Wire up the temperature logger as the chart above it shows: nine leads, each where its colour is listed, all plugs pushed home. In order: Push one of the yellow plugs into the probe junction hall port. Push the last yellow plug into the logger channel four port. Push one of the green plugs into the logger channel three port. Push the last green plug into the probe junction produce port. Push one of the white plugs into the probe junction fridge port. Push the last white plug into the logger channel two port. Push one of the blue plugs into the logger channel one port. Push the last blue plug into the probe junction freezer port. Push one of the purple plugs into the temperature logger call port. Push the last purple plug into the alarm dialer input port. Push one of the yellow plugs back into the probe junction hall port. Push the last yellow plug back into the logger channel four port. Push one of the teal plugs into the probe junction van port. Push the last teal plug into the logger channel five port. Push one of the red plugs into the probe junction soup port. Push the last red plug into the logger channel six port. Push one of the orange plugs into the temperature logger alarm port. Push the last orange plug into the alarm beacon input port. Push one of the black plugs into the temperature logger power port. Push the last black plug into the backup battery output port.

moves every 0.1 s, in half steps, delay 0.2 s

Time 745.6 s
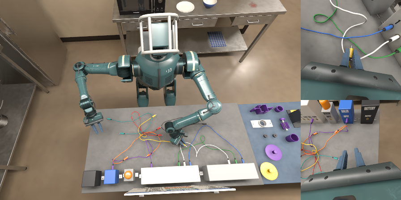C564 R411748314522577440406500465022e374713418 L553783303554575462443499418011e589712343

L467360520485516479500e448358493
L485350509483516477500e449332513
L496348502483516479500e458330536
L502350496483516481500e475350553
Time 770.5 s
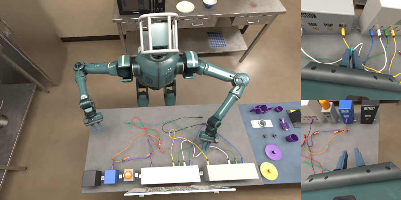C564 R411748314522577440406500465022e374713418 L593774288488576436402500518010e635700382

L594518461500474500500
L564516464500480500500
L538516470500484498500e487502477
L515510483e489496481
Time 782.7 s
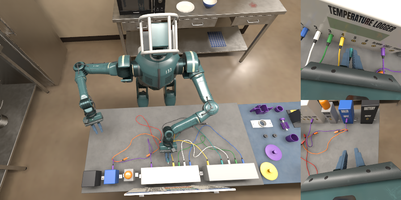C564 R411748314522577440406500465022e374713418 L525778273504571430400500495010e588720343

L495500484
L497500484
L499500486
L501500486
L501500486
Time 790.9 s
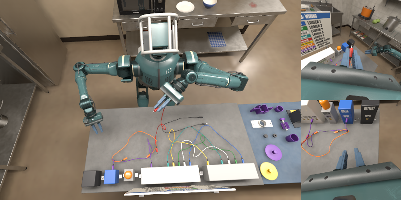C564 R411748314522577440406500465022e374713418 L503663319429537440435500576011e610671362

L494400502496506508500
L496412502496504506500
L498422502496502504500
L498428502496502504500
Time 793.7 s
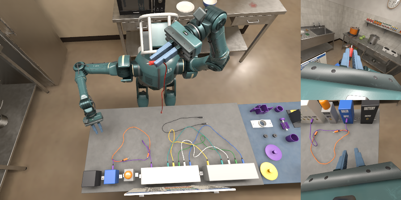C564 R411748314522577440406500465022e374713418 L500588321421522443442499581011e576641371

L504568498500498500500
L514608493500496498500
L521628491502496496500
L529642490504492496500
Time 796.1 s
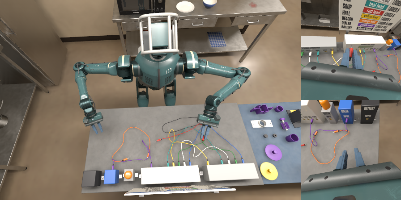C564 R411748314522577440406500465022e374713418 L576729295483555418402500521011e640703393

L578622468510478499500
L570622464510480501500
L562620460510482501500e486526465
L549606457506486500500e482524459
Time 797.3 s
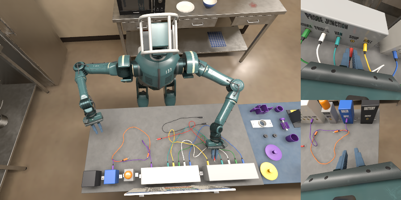C564 R411748314522577440406500465022e374713418 L603779277504565424400500495011e634716381

L500500498
L500502492
L501504484
L501502482500502500500
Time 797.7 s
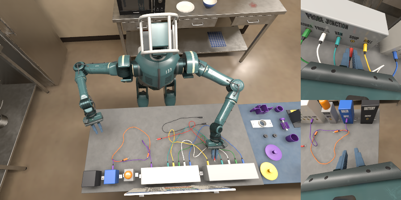C564 R411748314522577440406500465022e374713418 L603779276504565424400500494011e633716380

L501500486
L501500486
L501500486
L501500484
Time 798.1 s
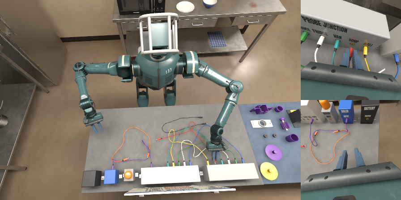C564 R411748314522577440406500465022e374713418 L603779273504565424400500495011e632716378

L501498482
L501494476
L502492474
L501492476
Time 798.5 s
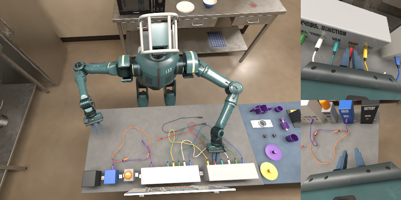C564 R411748314522577440406500465022e374713418 L603779270503566425400500495011e630716376

hold
L502494494
L502498502
L500498504
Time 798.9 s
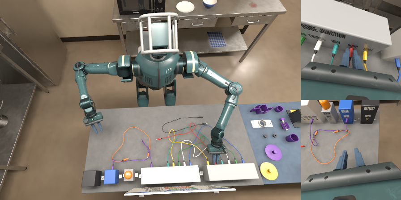C564 R411748314522577440406500465022e374713418 L603779269503567426400500495011e630716375

hold
hold
L500498502500500500511
hold
hold
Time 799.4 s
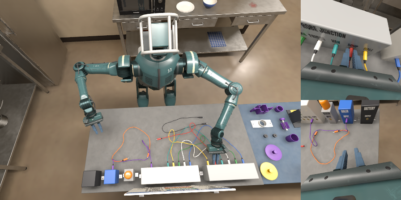C564 R411748314522577440406500465022e374713418 L603780269504565424400500495011e630717375

hold
L498498504
L491482516500508500500
L480464531500518500500e520472527
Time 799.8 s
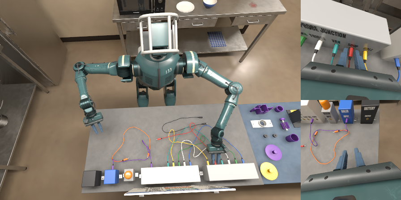C564 R411748314522577440406500465022e374713418 L603779270504565424400500495022e630717376

L455456549502532500500e524462533
L426460562504542498500e520464531
L406474565506548498500
L396488562506550498500
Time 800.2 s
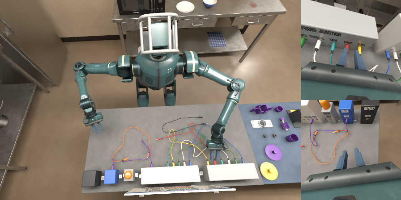C564 R411748314522577440406500465022e374713418 L596772277491566426401500512022e635710382

L390498560506550498500
L390502558504550496500
L389504556504550496500e489488475
L389508554504550496500e482484463
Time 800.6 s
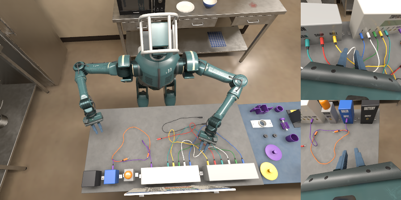C564 R411748314522577440406500465022e374713418 L575770290468570436411500545022e635708383

L389510552504552496500e476492457
L391512552504552496500e473496452
L389514554504552496500
L391514550504550494500
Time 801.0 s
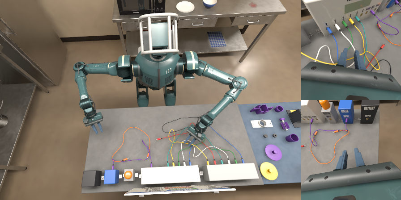C564 R411748314522577440406500465022e374713418 L551771302449572454434501575022e631706374

L399516544502546494500
L412518537502542496500
L434518526502534498500
L455516515500524498500
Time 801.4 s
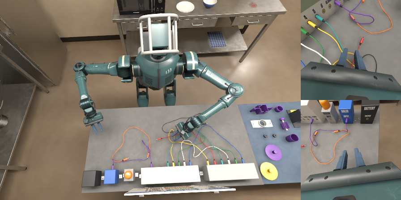C564 R411748314522577440406500465022e374714418 L530775312439576476464500593022e621708362

L478510507500514498500
hold
hold
hold
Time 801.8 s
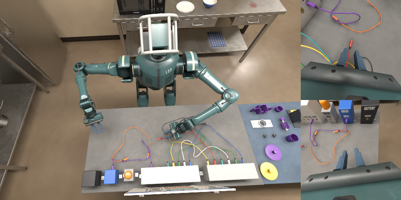C564 R411748314522577440406500465022e374714418 L521777315437577487479500598022e617710358

hold
L486510495
L470522492500502500500
L462534492
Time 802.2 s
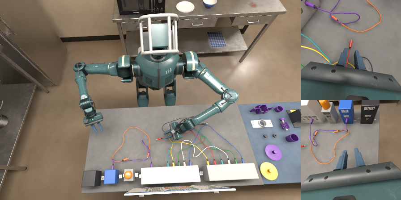C564 R411748314522577440406500465022e374714418 L520778314437577486479500598022e616711358

L462540492
L470538492
L476534495
L486526495e482510491
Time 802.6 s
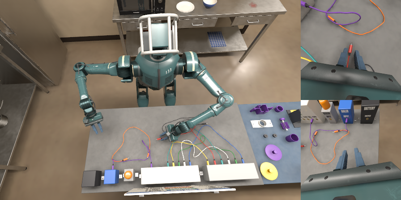C564 R411748314522577440406500465022e374714418 L513785313437577487480500598022e611714354

L490520497e486506493
Le494502498
hold
L498502500
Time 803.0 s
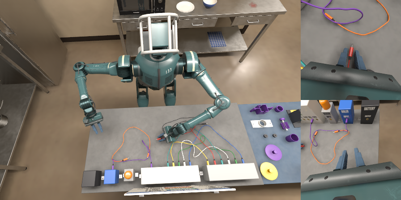C564 R411748314522577440406500465022e374713418 L511789312437577487480500598022e606717351

L498502500500502500479
hold
hold
hold
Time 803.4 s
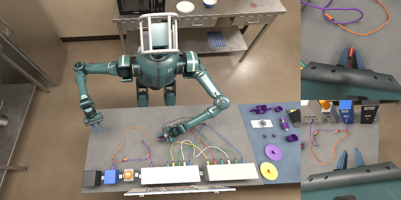C564 R411748314522577440406500465022e374713418 L511789312437577487480500598011e606717351

L500502502
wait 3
L500478498500490500500
L500452494500478502500
L501432478500462502500e516470505
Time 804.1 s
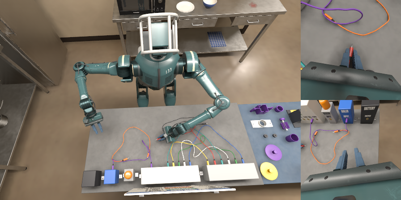C564 R411748314522577440406500465022e374713418 L510789312437577487480500598011e607716351

L506434464502450500500e514488507
L509446452502442500500
L507460448500438502500
L505478448500436502500
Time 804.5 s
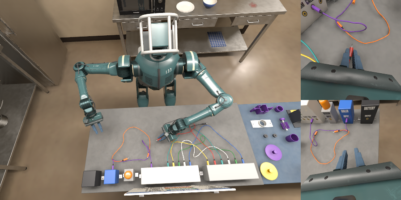C564 R411748314522577440406500465022e374713418 L511776306443576469452500588011e609712352

L507488446500436502500
L507496442500438500500e455518477
L507502442500438500500e447506473
L507510440500438500500e439508472
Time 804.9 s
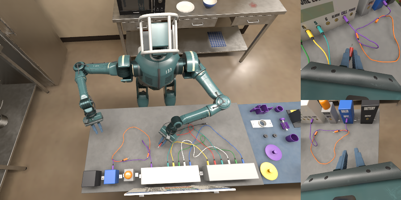C564 R411748314522577440406500465022e374713418 L513772295462576446418500557011e602716349

L508516438500440500500e431514474
L508522438500444500500
L507526442500452500500
L505526452500466500500
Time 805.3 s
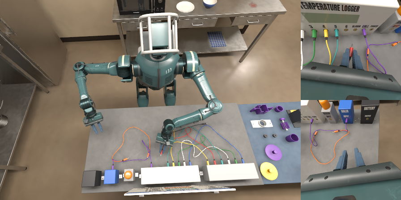C564 R411748314522577440406500465022e374713418 L514774282489575435401500517011e588719343

L502522464500480500500
L501512480
hold
L500502500500500500500
